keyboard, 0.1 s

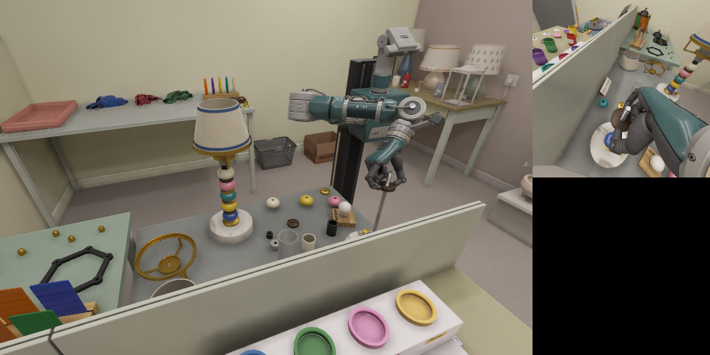R 324 400 590, 13 91 -39, -96 1 -28, 25, tips 17 20 106, 17 74 107, 6 45 63, -10 43 56, -22 42 51. Base. Camera 659, -1 52 86, 100 1 0

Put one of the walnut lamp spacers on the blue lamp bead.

> f26 x15 thumb 0 1 -1 index 0 -1 0
